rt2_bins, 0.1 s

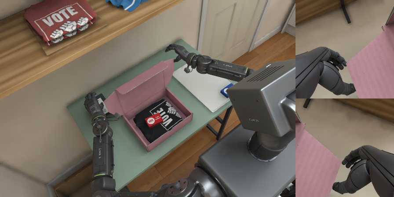R 690 -220 1041, 69 37 -62, 70 -13 71, 44, tips 13 11 105, 17 68 106, 4 68 105, -11 68 103, -23 70 92. L 691 218 1041, 69 -37 -62, -70 -12 -71, 44, tips 12 -11 105, 17 -68 105, 3 -68 105, -10 -68 102, -23 -70 92. Base. Camera 25 291 1875, 51 -26 -82, -58 -81 -11

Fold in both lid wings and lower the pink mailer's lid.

0 129 131 128 128 130 128 115 128 128 128 128 128 128 128 128 128 128 128 128 128 128 128 128 125 128 127 130 128 116 128 128 128 128 128 128 128 128 128 128 128 128 128 128 128 128 128 128
